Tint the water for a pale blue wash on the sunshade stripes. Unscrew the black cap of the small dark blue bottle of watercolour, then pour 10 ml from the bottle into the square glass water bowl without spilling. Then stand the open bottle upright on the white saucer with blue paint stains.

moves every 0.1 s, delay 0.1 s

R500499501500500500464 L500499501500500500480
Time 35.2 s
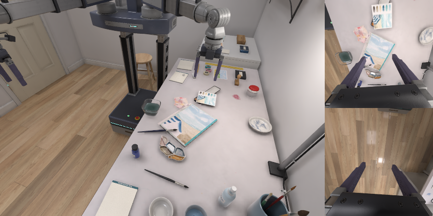C542 R346598392500600500595500469080e353535416 L553598408500600500595500469080e542535431

R503499499500502499500 L497499498499498501500
R507499497500505498500 L493499494498494502500
R513499494500510497500 L488498488496490504500
R519499491500514496500 L484498484495485506500
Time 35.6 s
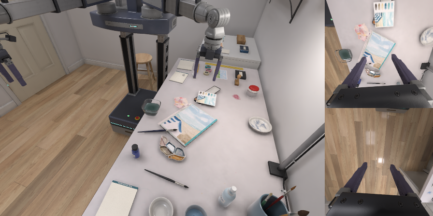C542 R348598391502600500593498464065e354535415 L552598407498600498596501474072e542535430

R522498489500516495500 L481497482495483507500
R523498489500516494500 L480497481495482508500
R524498490501516494500 L480496481495482508500
R524498490501517494500 L480495482495482509500
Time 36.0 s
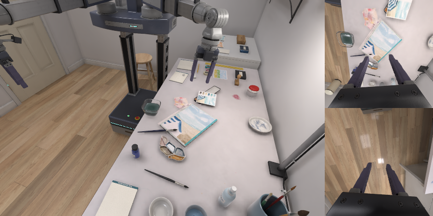C542 R357597386509600499583492445044e357535411 L544597399490599490599510497060e540535428

R524497491502517494500 L480494482496482509500
R524497491502516494500 L480494482496482510500
R525497491503516494500 L479493482497483510500
R524497491503516494500 L480493483498483510500
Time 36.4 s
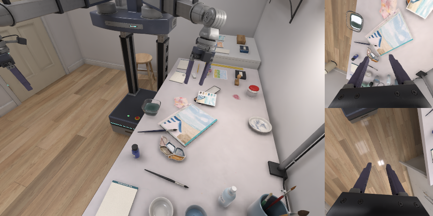C542 R367597382516599499567488427044e362535408 L536595391481596481595523521060e538535426

R524496491503517494500 L480492483498483511500
R524496491504516494500 L481492484498483511500
R525496492504516494500 L480491484499483512500
R525496492505516494500 L480490484499483512500
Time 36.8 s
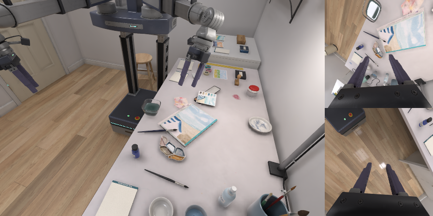C542 R377596378524597500547488413044e366535404 L528593384472592473583537542060e536535424

R524496493505516494500 L481490485500484512500
R524495493505516494500 L481490485500484512500
R525495494506515494500 L482489485501485513500
R525495494506515494500 L482488486501485514500
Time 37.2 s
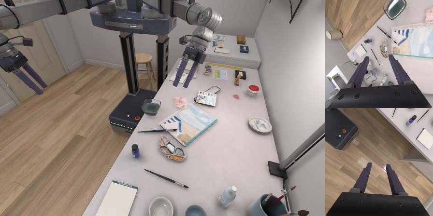C542 R387594375532595500525492404044e371535400 L520589378464587466563550559060e534535423

R525494493506515495500 L482488486501485514500
R525494494507515495500 L481488486502485513500
R525494494508515495500 L482487487502485514500
R525494495508515494500 L483487487503486514500
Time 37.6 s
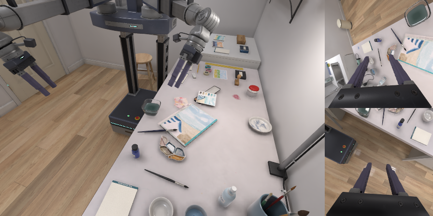C542 R397593372539592502504500400044e376535396 L513585372456580460539558572060e532535421

R524493495508515494500 L483486488503486515500
R524493496508514495500 L483486488503486515500
R525493496509514495500 L484486489504486515500
R525493496509514495500 L484486489504487515500
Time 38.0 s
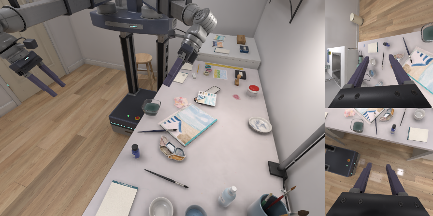C542 R408591370546589504484512402044e381535393 L506580366449572453511559580060e530535419

R524492496509514495500 L484485489504488515500
R524492496510513495500 L484485489505488515500
R524492497510513496500 L485485489505488515500
R525492497511513496500 L485484490505489516500
